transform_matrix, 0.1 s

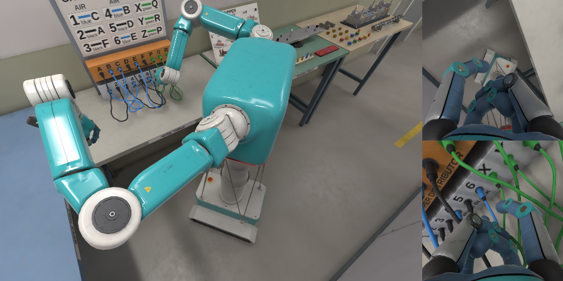R 522 -177 949, 67 -52 -53, -43 32 -85, 0, tips 0 18 95, 15 0 123, 0 -16 66, -15 0 123. L 406 398 1116, 19 -8 -98, 92 -33 21, 0, tips 0 -18 95, 15 0 123, 0 16 67, -15 0 123. Base. Camera -59 622 1597, 20 -59 -78, -94 -34 1
right matrix: -0.611 -0.427 0.666 0.522 -0.791 0.322 -0.520 -0.177 0.007 -0.845 -0.534 0.949; gripper: 0.000; thumb: 0.000 0.018 0.095; index: 0.015 0.000 0.123; middle: 0.000 -0.016 0.066; ring: -0.015 0.000 0.123
left matrix: 0.343 0.919 0.193 0.406 0.939 -0.334 -0.079 0.398 -0.009 0.209 -0.978 1.116; gripper: 0.000; thumb: 0.000 -0.018 0.095; index: 0.015 0.000 0.123; middle: 0.000 0.016 0.067; ring: -0.015 0.000 0.123
base: 0.000 0.000 0.000

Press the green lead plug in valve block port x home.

right matrix: -0.618 -0.435 0.655 0.510 -0.786 0.334 -0.520 -0.167 0.007 -0.836 -0.548 0.962; thumb: 0.000 0.023 0.084; middle: 0.000 -0.016 0.075
left matrix: 0.343 0.919 0.194 0.406 0.939 -0.334 -0.079 0.398 -0.008 0.209 -0.978 1.116; thumb: 0.000 -0.024 0.085; middle: 0.000 0.017 0.076
